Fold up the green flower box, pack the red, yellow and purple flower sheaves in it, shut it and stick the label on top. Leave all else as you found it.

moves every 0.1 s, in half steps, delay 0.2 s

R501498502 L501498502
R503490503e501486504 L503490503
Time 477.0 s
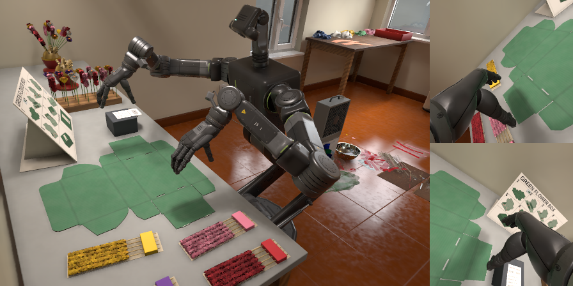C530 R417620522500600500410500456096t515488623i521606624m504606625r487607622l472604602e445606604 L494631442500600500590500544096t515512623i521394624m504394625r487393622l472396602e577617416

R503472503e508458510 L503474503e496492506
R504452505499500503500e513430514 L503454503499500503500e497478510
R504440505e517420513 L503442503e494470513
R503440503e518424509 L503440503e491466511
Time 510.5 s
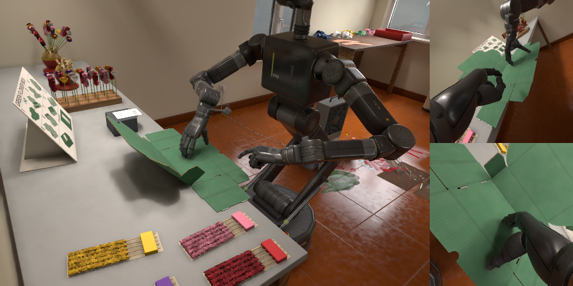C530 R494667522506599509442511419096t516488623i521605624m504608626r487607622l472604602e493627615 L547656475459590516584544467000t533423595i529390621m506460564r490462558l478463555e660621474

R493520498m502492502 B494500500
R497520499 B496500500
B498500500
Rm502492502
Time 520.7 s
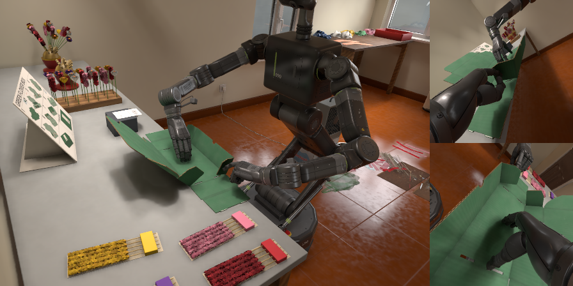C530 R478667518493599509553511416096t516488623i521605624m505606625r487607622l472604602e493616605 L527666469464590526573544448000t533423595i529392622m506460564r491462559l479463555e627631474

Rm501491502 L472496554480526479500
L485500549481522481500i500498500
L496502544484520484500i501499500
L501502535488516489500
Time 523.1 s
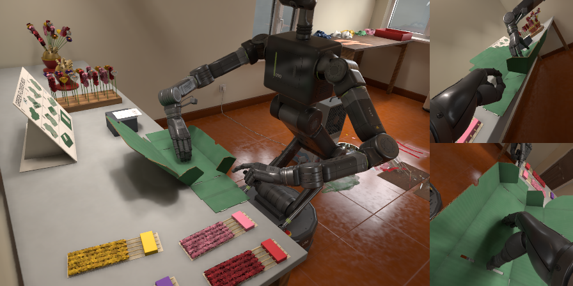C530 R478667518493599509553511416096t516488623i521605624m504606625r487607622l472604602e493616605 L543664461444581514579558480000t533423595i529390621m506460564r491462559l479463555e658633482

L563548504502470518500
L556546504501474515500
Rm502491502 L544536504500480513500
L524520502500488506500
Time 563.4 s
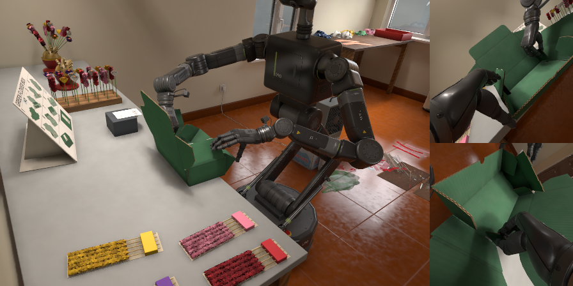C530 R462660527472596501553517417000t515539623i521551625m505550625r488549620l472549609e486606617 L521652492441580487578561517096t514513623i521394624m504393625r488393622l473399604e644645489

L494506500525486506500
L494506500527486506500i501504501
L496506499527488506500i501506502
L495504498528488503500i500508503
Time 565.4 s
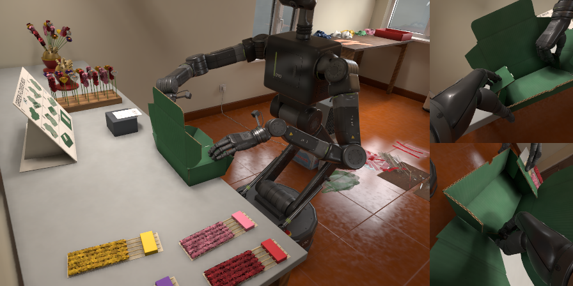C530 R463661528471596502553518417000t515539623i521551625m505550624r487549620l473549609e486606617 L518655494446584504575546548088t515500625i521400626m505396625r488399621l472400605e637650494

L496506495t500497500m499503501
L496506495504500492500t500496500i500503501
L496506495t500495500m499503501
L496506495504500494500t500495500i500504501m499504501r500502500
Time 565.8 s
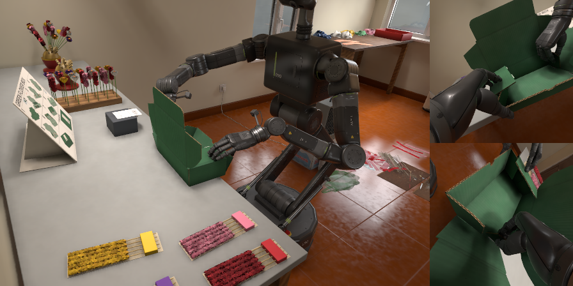C530 R463661528471596502553518417000t515539623i521551625m505550624r487549620l473549609e486606618 L518654493448585504576544548083t515497627i521401626m505397625r488400621l472402605e635649492

L496506495504500494500t500495500
L496506493504500492500t500494500i499504501m499505501l500501500
Lt500493500i499505501
L496506495t500492500i499505501m499505500
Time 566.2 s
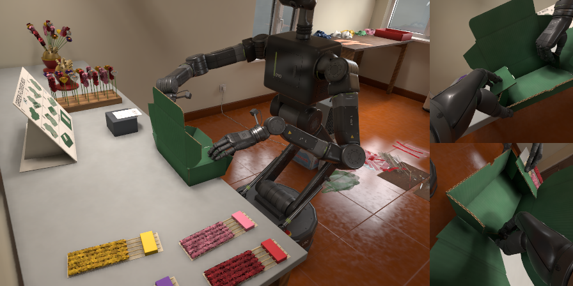C530 R463661528471596502553518417000t515539623i521551625m505550624r487549620l473549609e486606618 L518654493449586506576542549078t515493626i521403627m505398625r488402621l472402605e635649491

L496504495502500495500t500491500i500505501m499506501r499501500
L496504495t500490499i500506500r499502500l500501501
L496504495504502494500t501490499i500506500m500506500
L496504495t501490499i500506500m500507500r500503501l500502501
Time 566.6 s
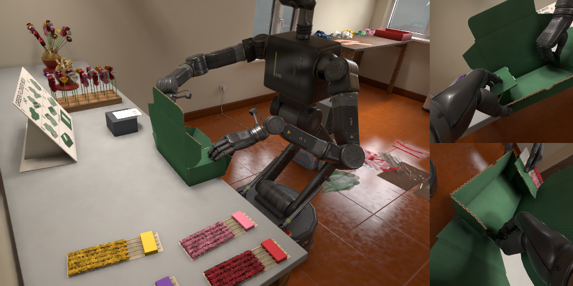C530 R463661528471596502553518417000t515539623i521551625m505550624r487549620l473549609e486606618 L517654493450587506577541549071t515489626i521406628m504399625r488403621l472403605e634648491

L496502495502500495500t501488498i500508499m500509500r500505501l500504502
Rt501537479i497470482m499494498r501499500 L497504497502500495500t501487497i499509499m499511500r500506501l500504502
L497504497502500495500t501482495i499514497m499516499r500510500l500507502
L497504497502500495500t501484495i500512498m499516499r500511500l500507501
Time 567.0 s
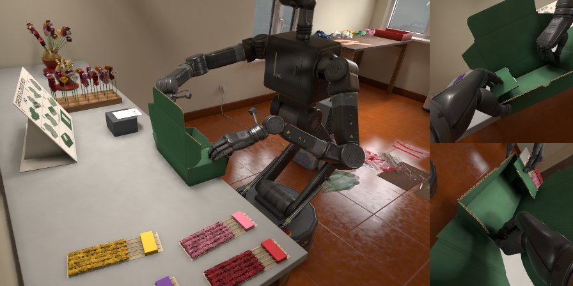C530 R463661528471596502553518417000t515539623i521551625m505550624r487549620l473549609e486606618 L517654492451587507578540548057t516480625i521414627m505403625r488405622l472405607e633648490

L497504497502500495500t500495498i500504499m500511499r500509500l500503501
L497504497t499508501i500497500m500507500r500509500l501506500
L497504497t498522502i500487500m500499500r500503500l500496499
Lt499515502i500496500m500506501r500510500l500501499
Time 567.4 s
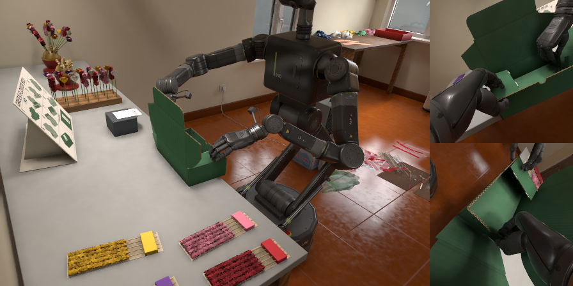C530 R463661528471596502553518417000t515539623i521551625m503550625r488549621l473549609e486606618 L516653492452588508579539548036t517471622i521426625m504414625r488410621l473415610e632647489

L497506497t499516501i500493501m500500501r500505500l498491498
L497506497502500495500t500505500i500499500m499502501r499507500l499499499
L497506497t500503500i500497500m499499500r499504500l500497499
Lt500499500i501500500r499505500l500502500
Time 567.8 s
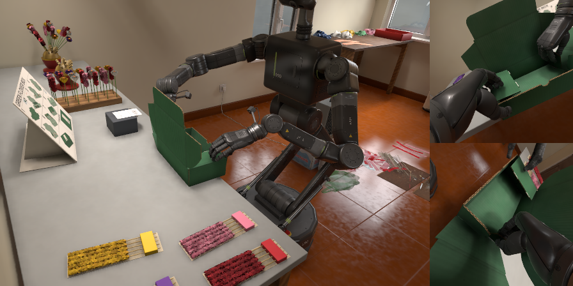C530 R463661528471596502553518417000t515539623i521551625m503550625r488549621l473549609e486606618 L516653492453588508579538548059t515491625i521417626m504417625r488413621l472412610e631647489

L497506497t500499500l500498499
Lt500498500i500502500m500500501l499496499
L497508497t500493500i500503500m500502500r500503500l499498499
L497508497t501482498i499509499m500505499l499500499
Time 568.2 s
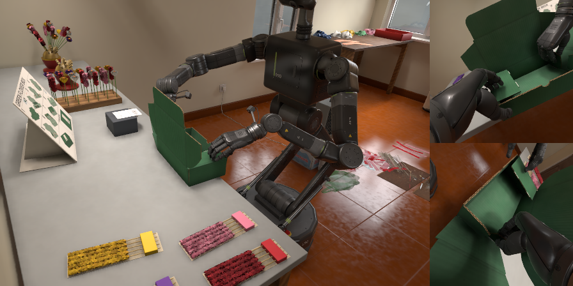C530 R463661528471596502553518417000t515539623i521551625m503550625r488549621l473549609e486606618 L515652491453588508579538548061t515491625i521416626m504416625r487415621l473416611e630647488

Lt502470494i499515498m500509498l500501499
L497506497502500499500t500504500i500499500m500501500l500499499
Lt499511501m500500501r500502501l499497498
Lt499517502r500503501l499496498
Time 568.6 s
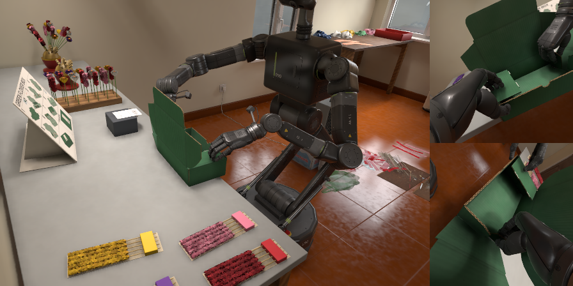C530 R463661528471596502553518417000t515539623i521551625m503550625r488549621l473549609e486606618 L515652491453588508579538548036t516475623i520428624m504420624r488416621l473419611e630647488

Lt499511500m500498501r500503501l499496498
Lt500502500m500498501l499496498
Lt501498500r499503500l499497498
Lt501496500l499497498
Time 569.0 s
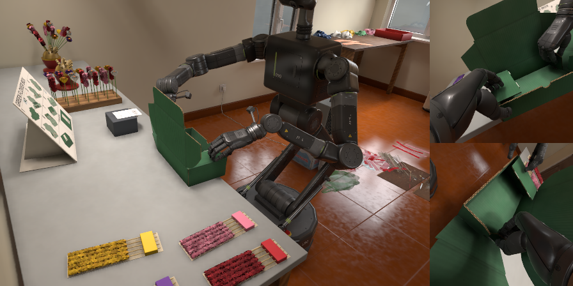C530 R463661528471596502553518417000t515539623i521551625m503550625r488549621l473549609e486606618 L515652491453588508579538548058t514492625i521419625m504419625r488417622l474419611e630647488

Ll499497498
L499508498t500501500i500498500m500497500r499501500l499494498
L501510497l499494498
L501510497502502495500t500504500i500496500m499495500r500498500l499492498
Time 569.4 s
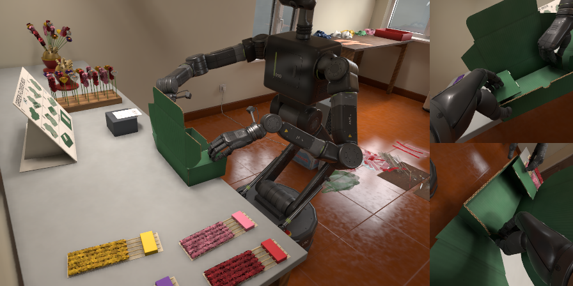C530 R463661528471596502553518417000t515539623i521551625m503550625r488549621l473549609e486606618 L515652491453588508579538548056t515489624i521419625m504418626r487417622l473419611e630647488

L504510499m499496500r500498501l499494498
L501508502494500494500t500503500i500496500m499495500r500497501
L498508507480500490500r499497501l499496499
L493504511466500486500m500498500r499497500
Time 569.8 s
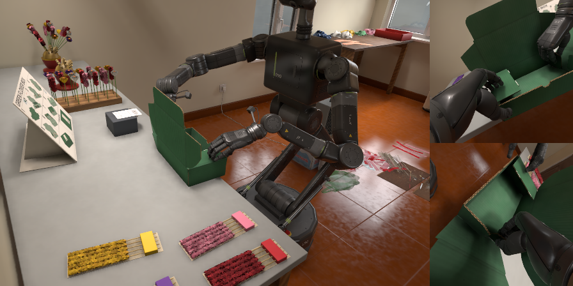C530 R463661528471596502553518417000t515539623i521551625m503550625r488549621l473549609e486606618 L515652491453588508580538547064t515492625i521415625m504412625r488414622l473414610e631646488

L494502513461500484500
L491502516469504483500r500501500l500500499
L487504517488508479500t501490500i500505500m501503500l500501500
L484506516504510475500t501478498i500512500m501506500r500503500l500501500
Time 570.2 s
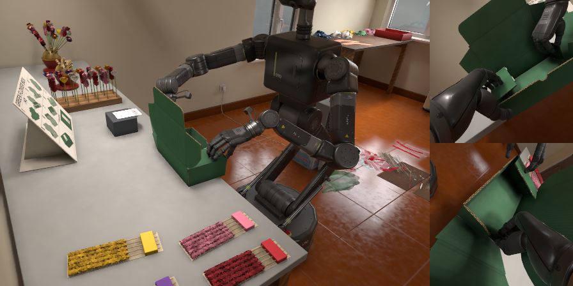C530 R463661528471596502553518417000t515539623i521551625m503550625r488549621l473548609e486606618 L515653492461591488583541539068t515493625i521412625m503409625r487411622l472411609e625647489

L487508511509514476500t502463493i500520499m501511499
L495508504508520480500t499506500i500499500m500505500r500502500l500501500
L501504496504528488500t500517501m500504500
L506502492502534495500t500525501i500490500m500502500r500502500l500502500
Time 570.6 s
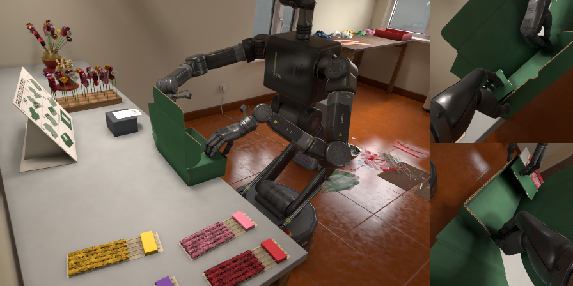C530 R463662528471596502553518417000t515539623i521551625m503550625r488549621l473549609e486606618 L513655495474596490591528532034t515470622i521427625m504415625r487414622l472412609e618644486

L509504489501538502500t500511500i500496500m500500501r500500499l500499500
L511506490499538504500t500503500i500497500r500499500
L513506489499538504500i500497500m500498500r501497500l501499500
L511506490501538504500t500502500i500496500m500496500r500496500l501497499
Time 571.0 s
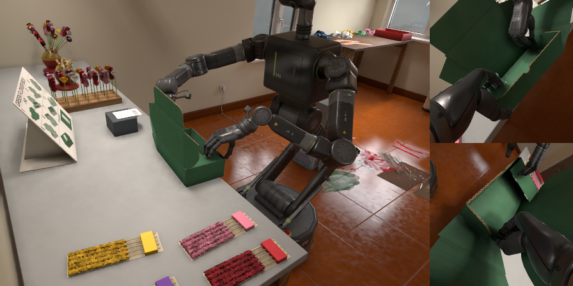C530 R463662528471596502553518417000t515539623i521551625m503550625r488549621l473549609e486606618 L514655494475597497596525510062t515493624i521416625m504416625r487415621l472413609e623638479

L510506486502538506500m500496500l500497499
Rt500537480m501494497 L510508486502538506500t500504500i500496500m500495500r500496500l500495499
L510508486502538506500m500495500
L506506485503538503500t500501500i500499500m500499500r500499500l500499500
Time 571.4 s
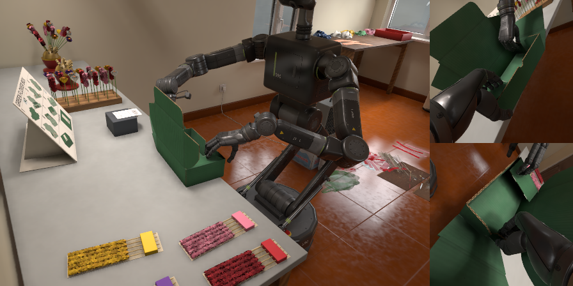C530 R463662528471596502553518417000t515539623i521551625m503550625r488549621l473549609e486606618 L516656492471596504595529485068t515495624i521412626m504411625r487411621l473410608e628632474

L499506484503538503500l500501501
L495504485503538503500t500497500i500503500m500505500r500503500l500503501
L491504486501538504500t500493500m500501500r500501500l500504501
L489504487501538504500t500492500i500503500m500501500r500501500
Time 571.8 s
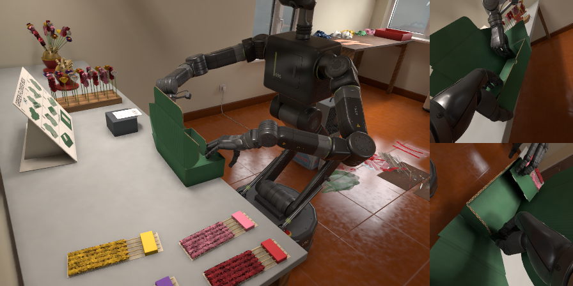C530 R463662528471596503553518417000t515538624i521550625m504549624r488549621l473549609e486606618 L517657489471595513587532463072t515496624i521410626m504408625r487409621l473408608e627628471

L488504489503538503500r500501500
L488502489503538503500
L487502492503538503500t500495500i500505500m500505500l500504500
L487502492503538503500t500495500r500501500
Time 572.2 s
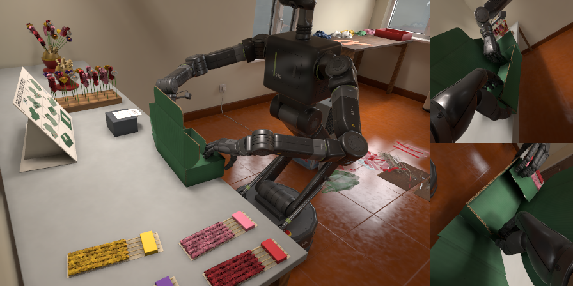C530 R463662528471596503553518417000t515538624i521550625m504549624r488549621l473549609e486606618 L515658487473594522574535442063t515489624i521413625m504409625r487411621l473412609e618628472

L487502492503538503500t500495500i500505500m500505500l500504500
L489500493503530503500t500495500i500505500r500501500l500503500
L493500498501518502500t500495500i500505500m500503500r500501500
Li500505500m500503500l500502500
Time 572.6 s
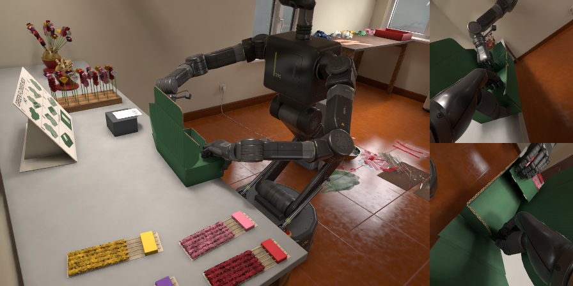C530 R463662528471596503553518417000t515538624i521550625m504549624r488549621l473549609e486606618 L513658486477592531556539427057t516486624i521415625m504413625r488412621l473416609e607627474

Lt498494499r500501500
Ll500502500
L498500501i500504500m500502500r500501500
L489506499491502499500i500505500
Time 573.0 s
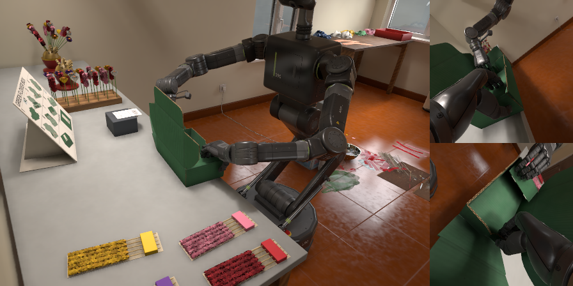C530 R463662528471596503553518417000t515538624i521550625m504549624r488549621l473549609e486606618 L513658486478592532552539424054t516485624i521417626m504415625r488413621l473419609e605626474

L480512498485504499500t498494500m500502500r500501500
L481514500482504498500e482484498
L490514501484502497500t498493500m500501500r500501500
L496512501484500495500t498492499i500501500
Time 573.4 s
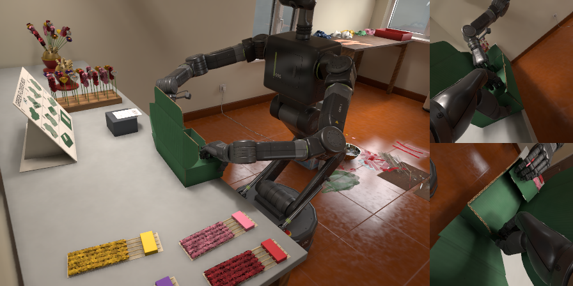C530 R462662528471596503553519417000t515538624i521550625m504549624r488548621l473549609e486606618 L511659485479594527551534421053t516485624i521419626m504417625r488414621l473420609e602624474

L498512501485500494500r500501500
Rt502538479m501495498r499500500 L499512503485498494500
L501512502486498496500t498496500i499502500r500501500
L501510502486498496500t499495500i499505500m500503500l500503500
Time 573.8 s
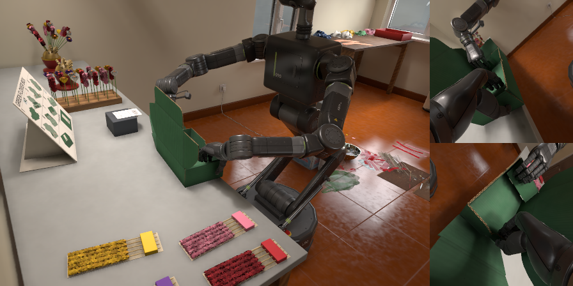C530 R462662528471596503553518417000t515538624i521550625m504549624r488548621l473549609e486606618 L510661484482597517551524418049t516482624i522419625m504418625r488415622l473420609e602623473

Rt501538479m500496498r501496498 L500510500485500494500
L500510500485500494500t501494500i500505500r500501500l500503500
L502510499485498494500t501493499i500505500m500503500l500502500
L502508499488498496500t501492499r500501500l500502500
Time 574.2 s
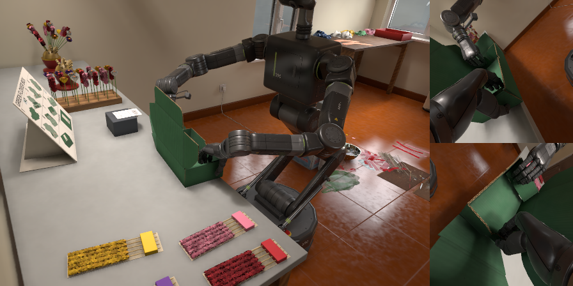C530 R462662528471596503553518417000t515538624i521550625m504549624r488548620l473549609e486606618 L511663484485599508553515416044t514480624i521422626m504420625r488415622l472422609e602622472

L504506499490498497500t501491498i500505499m500504499r500501500l500503500
L504504499492500496500t501491498i500506499m500503499l500503500
Lt501490498i500506499m500503499r500502500
L502500499497500497500t501491498i500507499m500503500l500502500
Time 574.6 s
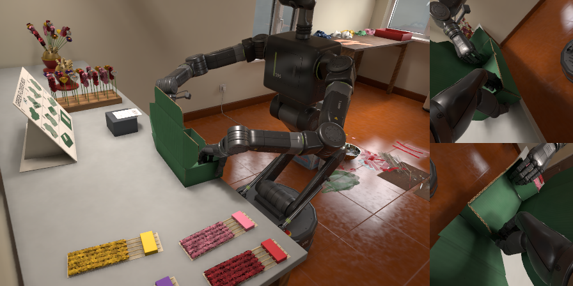C530 R462662528471596503553518417000t515538624i521550625m504549624r488547620l473549609e486606618 L511664483487599501554508416037t515476624i521425625m504424625r488417622l472425609e603621472

L504498499497500497500t501490498i500507499r500502500
L503498497t502490498i500508499m500503500r500502500
L503498497496500499500t502489498i500508499m500503500r500502500l500502500
L501496497496498499500t501489498i499509499m500503500r500502500
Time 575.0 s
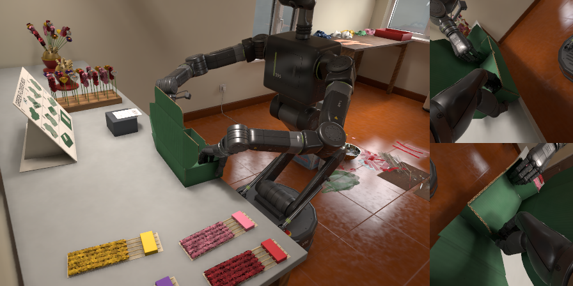C530 R462662528471596503553518417000t515538624i521550625m504549624r488547620l473548609e486606618 L512665482489599498554504416029t515471623i521428625m504427624r488418622l472428609e602621472

L502496499t501488497i499509498m500503499r500502500l500503500
L502498499497500497500t501488496i499511497m500504499r500503500l500503500
Lt502486496i500512497m500505499l500503500
L502498499t502485496i500512497r500503500
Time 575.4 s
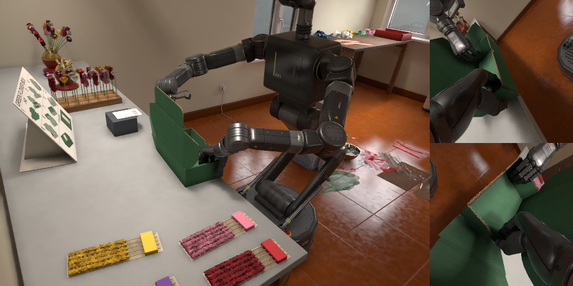C530 R462662528471596503553518417000t515538624i521550625m504549624r488547620l473548609e486606618 L512664481490599496555502416023t515468623i521431625m504430624r488421622l472430609e603620471

Rm501496499r500498499l497500500 Lt502484495i500513497r500503500
Lt502483494i500514496m500505499r500503500l500501500
Lt502482494i499515496m500506499r500503499l500502500
Lt502481493i499516496r500504499
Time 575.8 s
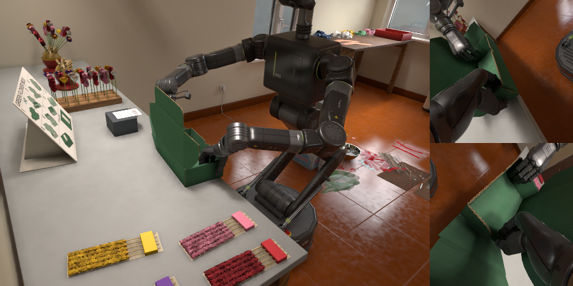C530 R462662528471596503553518417000t515538624i521550625m504549624r488547620l473548609e486606618 L512665481491599495554501416021t515467623i521431625m504431624r488424622l472432609e603620471

Lt503480492m500507498
Lt503478492i500517495m500507498
Lt503477491i500518495m500508498r500502500l500501500
Lt503476490i500519494r500502500
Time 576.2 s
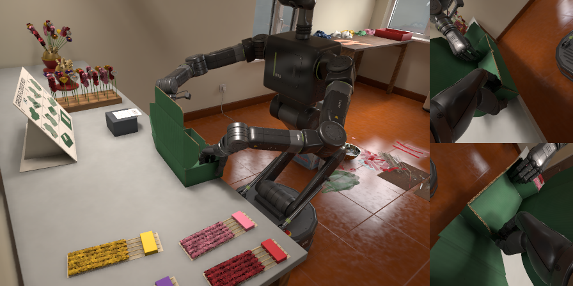C530 R462662528471596503553519417000t515538624i521550625m504550625r487547620l473549609e486606618 L512664481491599495554501416020t515467623i521432625m504431625r488428621l472434609e603620471

Lt503474489m501509497r500502500
Lt504473489i499520494r500502500l501501500
Lt504472488i498520493m501509497r500503500
Lt504472487i498520493m500509497l500501500
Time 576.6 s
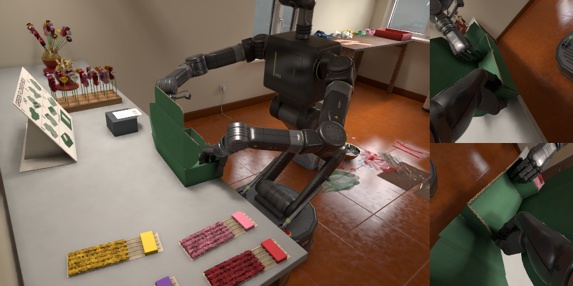C530 R462662528471596503553519417000t515538624i521550625m504550625r487547620l473549609e486606618 L512664481491599495554501416018t515466623i522433625m504432625r488431621l472435609e603620471

Rt502538480l496501500 Lt503471486i499520493m500509497r500503500l500502500
hold
Lt504472486i500517493m500507498r500503500l500502500
Rt502538479m500497499l494501501 Lt503474487i500516494r500503500
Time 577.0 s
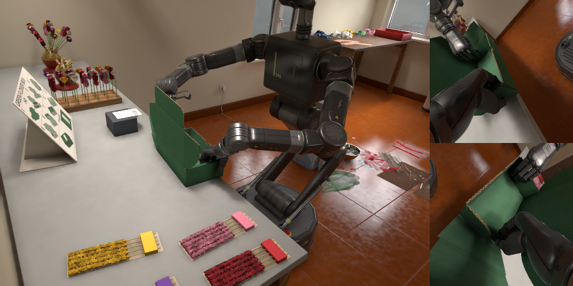C530 R462662528471596503553519417000t515538624i521550625m504549625r487547620l474548609e486606618 L513665481491599495554500416004t516459621i520441623m504439623r488434621l472437609e603620471

Lt502476489i499515495l500501500
Lt501483493i499511496m500503499l500501500
L496498506t500488496i499508497m500502500r500501500
L496502506t500491497i500507498m500501500
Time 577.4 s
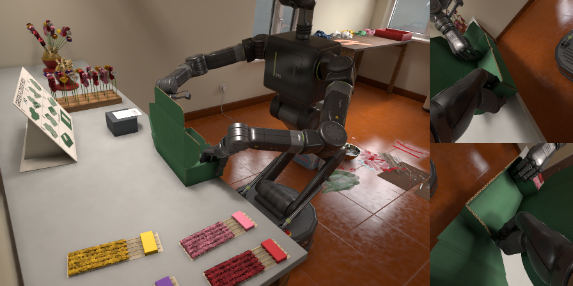C530 R462662528471596503553519417000t515538624i521550625m504550625r487547620l474549609e486606618 L513665481491600495554500416005t516460622i520441624m504440623r488437621l472438609e603620471

L495506504t500493497i500505498m501500500
L497510503t499494498i500503499m500499500
L497512503t499496499
L497514503i500502500m500499501r500499501
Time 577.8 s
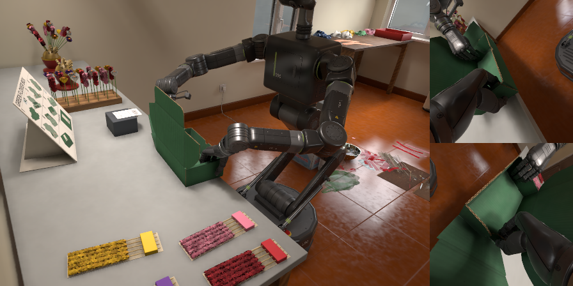C530 R462662528471596503553519417000t515538624i521550625m504550625r487547620l473549609e486606618 L513665481491599495554501416006t516461622i521442624m505439623r488438621l472439609e603620471

Rt503538479m501496498r501499500l493501500 L499514504l500501500
L499514504
L499512504r500501500
Lm500501500l500501500
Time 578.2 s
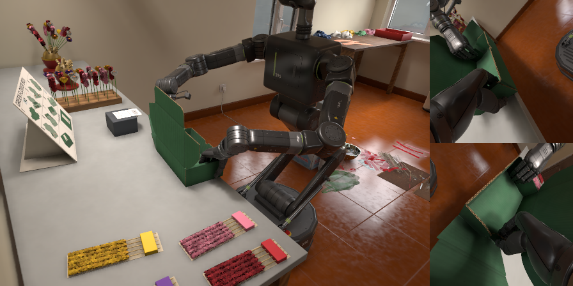C530 R462662528471596503553519417000t515538624i521550625m505550625r488548621l474549609e486606618 L512667481491599495554501416008t514463623i521442624m505438624r488437622l472440609e603621472

hold
hold
L498492507503500501500t501496499
L498482507505500502500t500499500i500501500
L496478508t500500499i500499500m500499500r500499500l500499500
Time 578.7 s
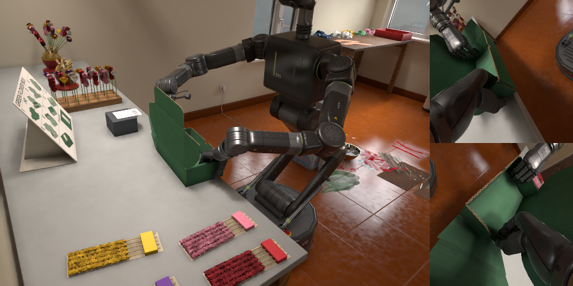C530 R462662528471596502553518417000t515538624i521550625m505550625r488548621l474549609e486606618 L512668481491599495554501416008t514463623i521442624m505439624r488438621l472440609e602621472

L498478505t499500499i500498500m500498500r500498500l500498500
Ri497472482m500497499r500498499l491501501 L499476504501500502500t500499499m500499500r500499500
L501474502
L501476502
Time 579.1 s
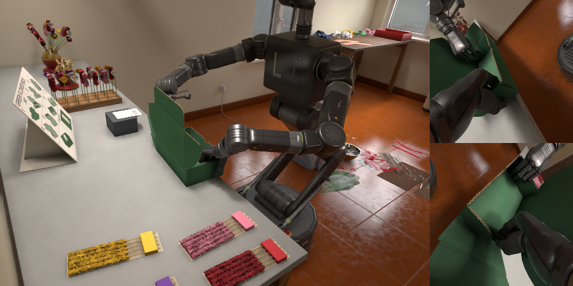C530 R462662528471596502553518417000t515538624i521550625m505550625r488548621l474550609e486606618 L512664482490599497554503416013t514467624i521440624m505438624r488436621l472439609e603621472

L501482502t501502501i500500501m499501501r500502500l500503500
L502494499497500499500i500502501m499503501r500504500l500505500
L503502497494500496500i500503501m500504501r500504500l500505500
L502508495i500505500m500505500r500505500l500505500
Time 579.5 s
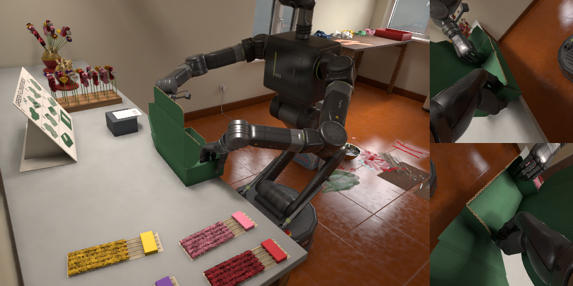C530 R462662528470596502553518417000t515538624i521550625m505550625r488548621l473550609e486606618 L512661482489599497554503416014t515469624i521440625m504439625r488438621l472441609e603620471

L501508497i500506500m500505500r500505500l500502500
L502508499i500506500m500505500r500505500l501500500
L504510499t500498499i500502499m500501499r500506500l501501500
Lt501487496i499506497m500502498
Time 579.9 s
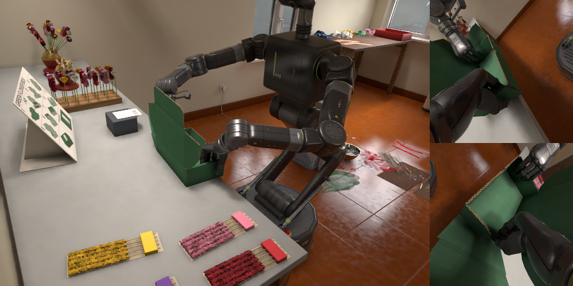C530 R462662528470596502553518417000t515538624i521550625m505550625r488548621l473551610e486606618 L512662482491599495554501416010t515469625i521445626m504444626r488444622l472444609e602619471

Lt503473489i499513493m501506496r500504498l500502499
Lt505461480i499521489m501510495r501507497l500503499
Lt506460478i499522488m501511495r501508496
Rt504538479i497472483l492499500 Li499523488r501507497
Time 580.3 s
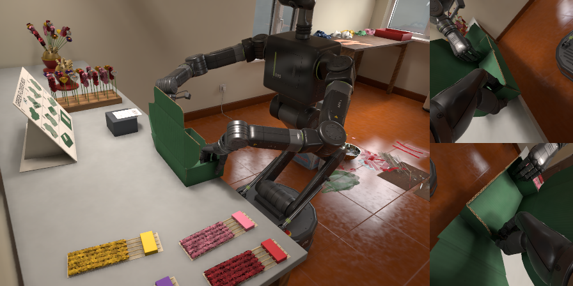C530 R462662528470596502553518417000t515538624i521550625m505550625r488548621l473551610e486606618 L512663482491599495554500416004t515465623i520447625m504446624r488446622l472445609e602620471

Ll501503499
Lt506461478
Lr501508497
hold
L502510499t502478491i500512495m500506497r501504498l501501500
L503524501500496500500t500499500i500501500m500501500r501500500l500499500
L504526501t500501500i500499500m500499500r500499500
L504518501t500501500i499498500m500498500r500498500l499498500
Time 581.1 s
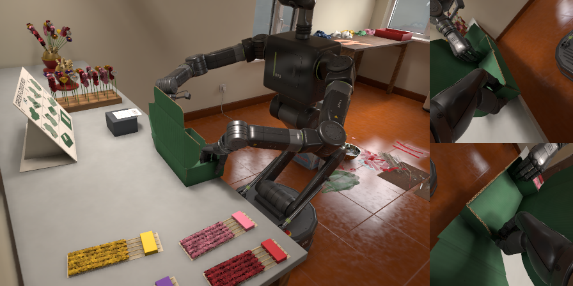C530 R462662528470595502553518417000t515538624i521550625m505550625r488548621l473551610e486606618 L512663482490599495554501416005t515466623i521447625m504446624r488446622l473445609e602620471

Rt502521492i499485493m500498499r500499500l498500500 L502500499t501499500m500499500r500499500l500499500
Rt499500500i500499500m500500501r500501500l500501500 Lt501500500i500499500m500499500r500499500l500499500
Rt500499500i501501500m500501500 L502494499500498500500t500506500i500492500m500492500r500491500l500493500
Rt500498500i503501500m500502500r500502500l500502500 Lt500513500i500484500m500484500r500483500l500489500
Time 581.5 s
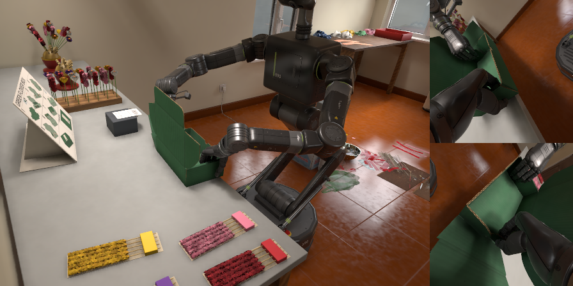C530 R462662528471596503553518417000t514537624i518551625m505550625r488548621l473550609e486606618 L512666482491599495555500416009t515467624i520444625m505443625r488443622l472443609e603621472

Rt500499499i501502499m500503499r500503500l499503500 Li501485500m500485500r500488499l500485500
Rt500499500i500503500m500503500r500503500l500502500 Lt500507500m500491500r500491499l499488500
Rt501493500i500512500m500511500r500512500l498516501 Lr500497500l500492500
Rt501492500m500511500r500510500l499513500
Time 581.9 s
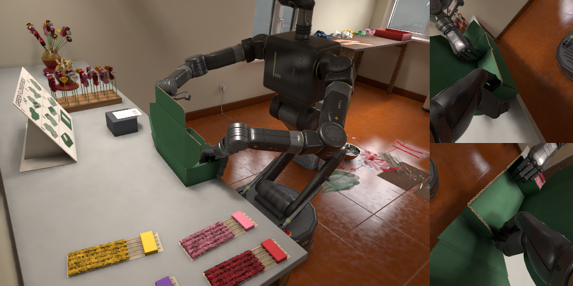C530 R462663528472596504553519417004t514534624i521553625m505553625r488551621l474553609e486607617 L512665481491599494556500417036t515479624i521428625m504428625r488429621l472428609e603621471

Rt501495500r500510501l500509499
Rt500499500r500506501l500503499
Rt500502500
hold
